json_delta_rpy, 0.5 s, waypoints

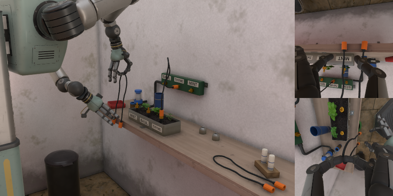R 561 80 1082, 27 -3 -96, -96 5 -27, 0, tips 0 -11 130, 23 78 145, 0 6 132, -23 78 145. L 467 83 871, 69 -24 -68, 33 94 0, 53, tips 0 36 145, 23 -101 131, 0 -35 146, -23 -101 131. Base. Camera -379 -1124 1349, 66 71 -25, 74 -68 1

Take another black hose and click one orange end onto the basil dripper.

{"right": {"position": {"x": -0.3, "y": 1.4, "z": 0.2}, "rotation": {"roll": 0.0, "pitch": -0.1, "yaw": 0.0}, "thumb": {"thumb_x": 0.0, "thumb_y": 6.9, "thumb_z": -4.7}, "index": {"index_x": 0.0, "index_y": 0.1, "index_z": -0.1}, "middle": {"middle_x": 0.0, "middle_y": -11.8, "middle_z": -7.7}, "ring": {"ring_x": 0.0, "ring_y": 0.8, "ring_z": -0.3}}, "left": {"position": {"x": 1.6, "y": -17.3, "z": -4.3}, "rotation": {"roll": -0.1, "pitch": -0.4, "yaw": 1.0}, "grip": 0.43, "thumb": {"thumb_x": 0.0, "thumb_y": 0.1, "thumb_z": 0.0}, "index": {"index_x": 0.0, "index_y": -2.2, "index_z": -2.2}, "middle": {"middle_x": 0.0, "middle_y": -0.3, "middle_z": 0.0}, "ring": {"ring_x": 0.0, "ring_y": -2.4, "ring_z": -2.3}}}
